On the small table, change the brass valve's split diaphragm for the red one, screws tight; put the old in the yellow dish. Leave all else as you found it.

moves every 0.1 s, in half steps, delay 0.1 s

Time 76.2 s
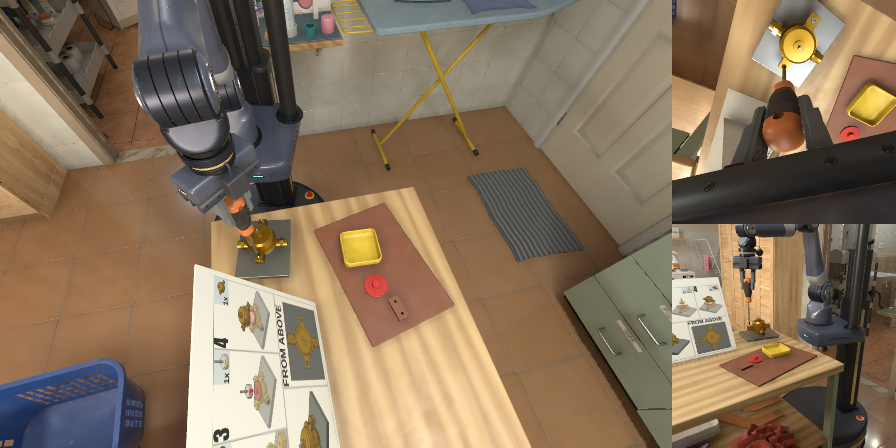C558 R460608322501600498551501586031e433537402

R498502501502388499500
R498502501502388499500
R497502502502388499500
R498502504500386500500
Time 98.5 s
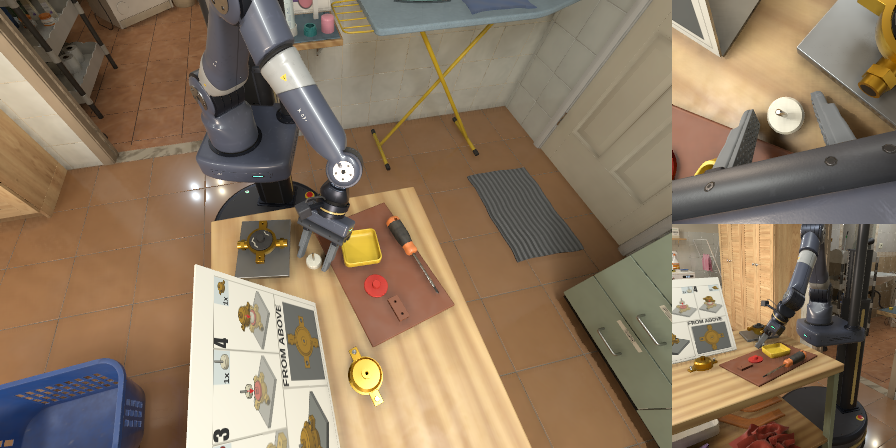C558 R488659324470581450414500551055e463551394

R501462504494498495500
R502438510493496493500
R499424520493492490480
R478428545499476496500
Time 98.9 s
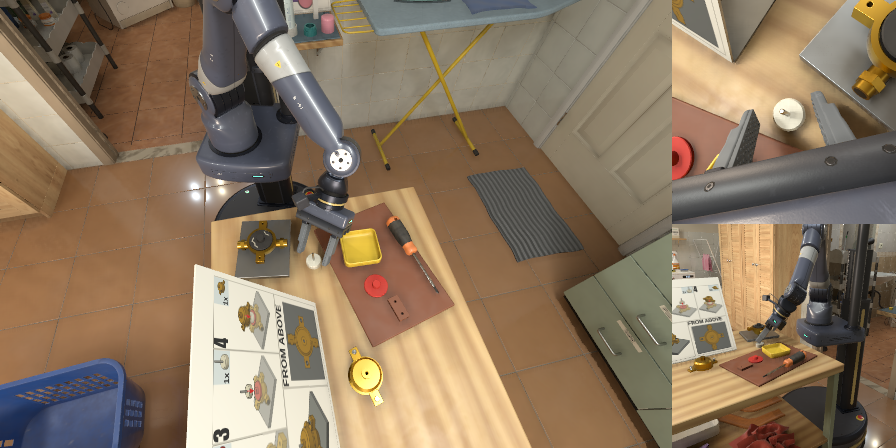C558 R489654324473580447413504550055e459546398

R453442565506462505500
R426448554506464508500
R407454531502472506500
R407460516501480504500
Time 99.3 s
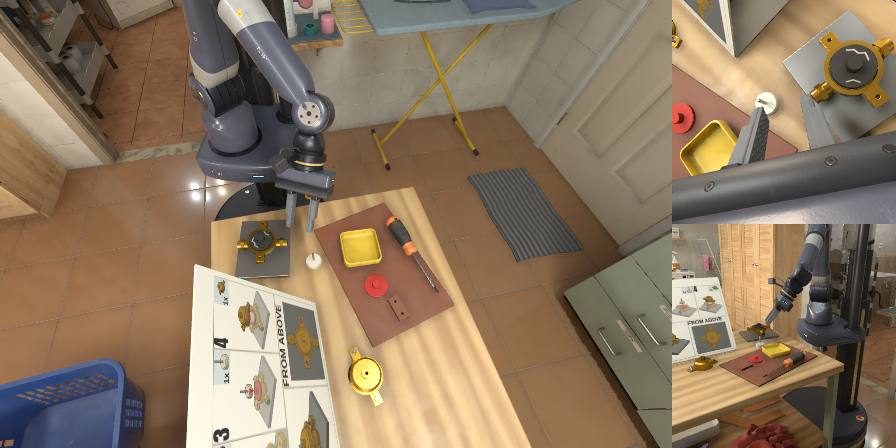C558 R480638335486581443404503528035e442535414

R420466512501484504500
R442474508500488503500
R462484505500494503500
R481492501
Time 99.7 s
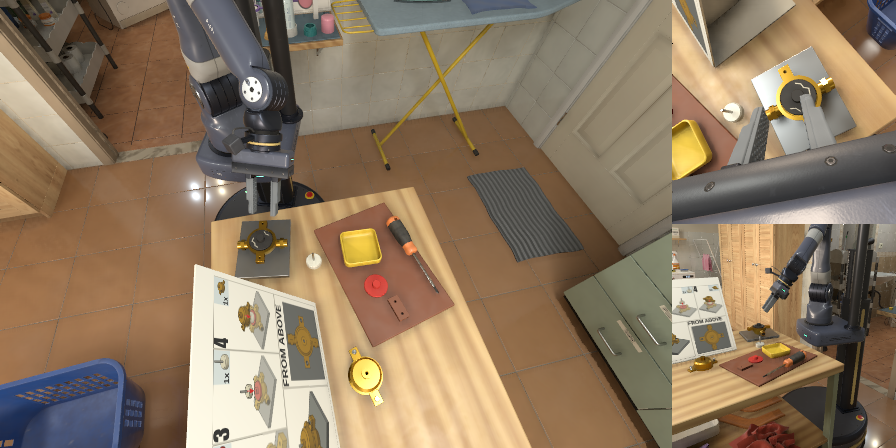C558 R464631338491580441401501516035e427532426

R493498500500500500500
hold
hold
hold
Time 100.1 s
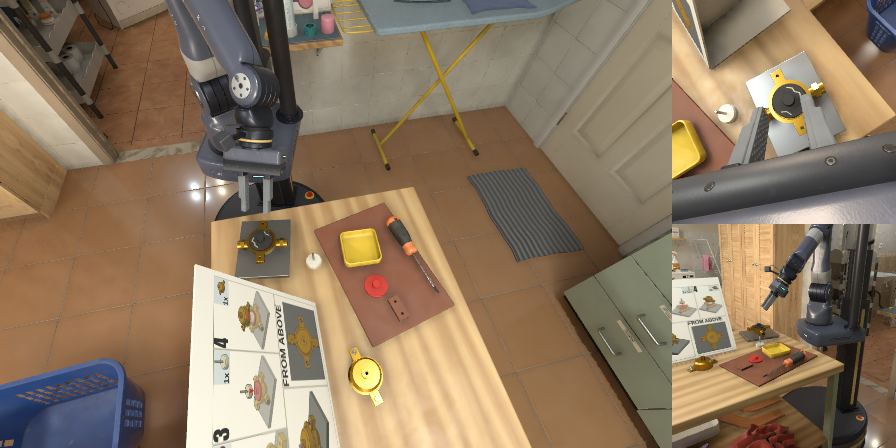C558 R460630339492580441401500514035e426531428

hold
R500500500
R499500498
R499500498
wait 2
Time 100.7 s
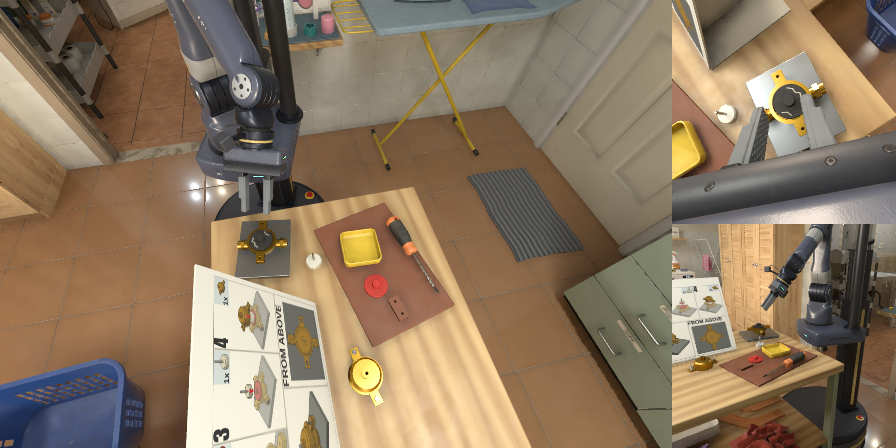C558 R460630338492580441401500514035e426531428

R498510494
R496524488
R495536479
R494542475500498500497
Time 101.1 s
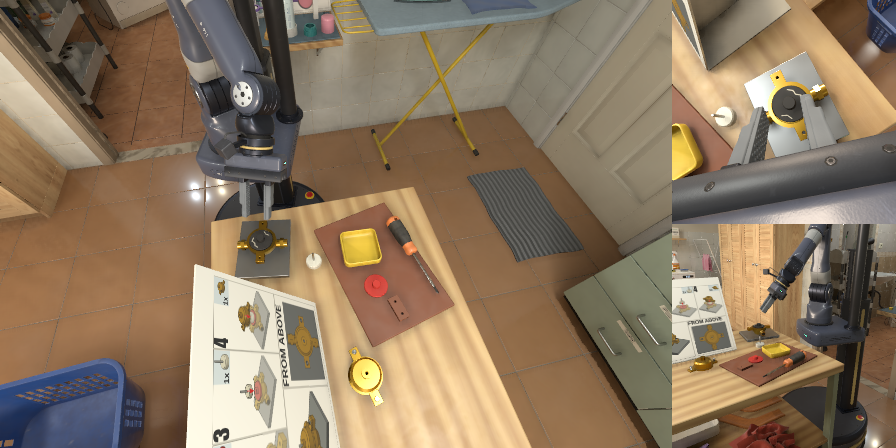C558 R460633336492580441401500514035e428532425

R496540481
R496534488500500500500
R499528491
R497526492
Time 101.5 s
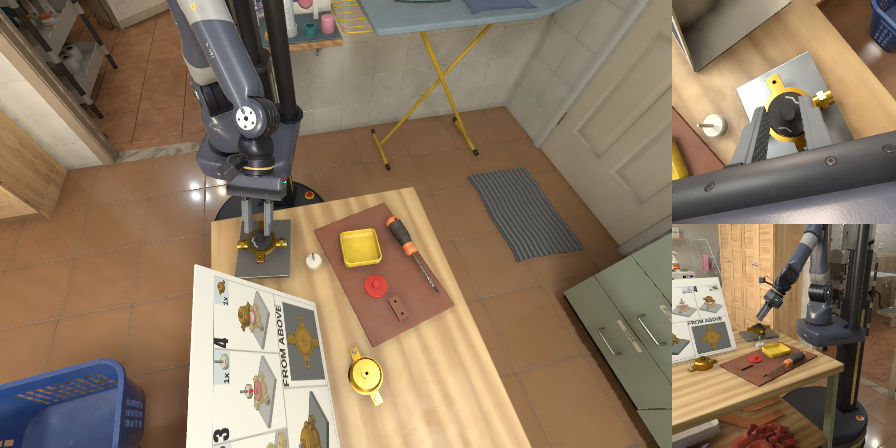C558 R460642332492580441401500514032e433533417

R497526495
R498522497500500500497
R499512498
hold
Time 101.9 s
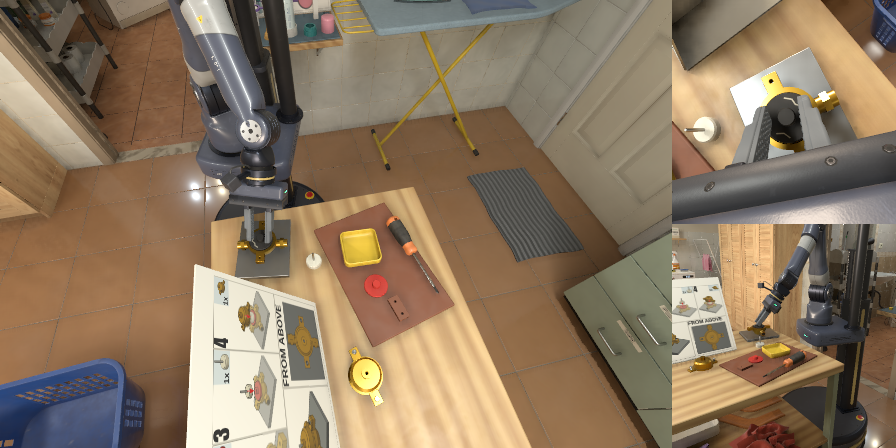C558 R459647331492580441401500513029e435535412

hold
R498498501500500500497
R498498501500500500497
R498498501500500500497
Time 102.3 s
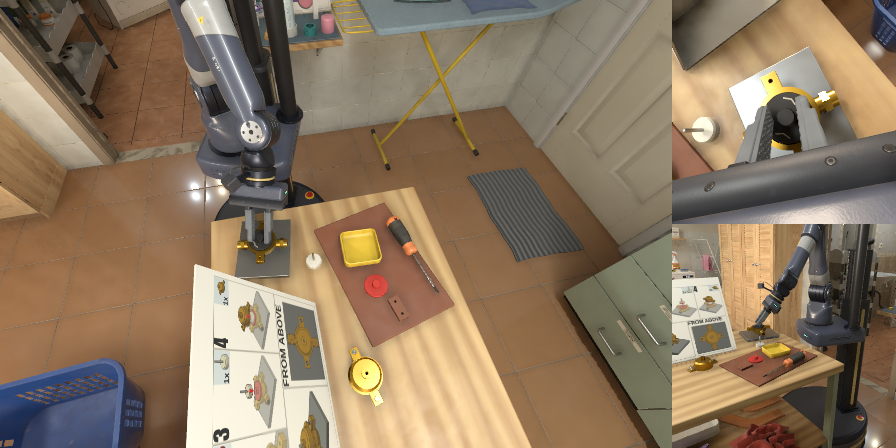C558 R459647331492580441401500513026e436535411

hold
R500500500500500500497
hold
R498500501500500500497
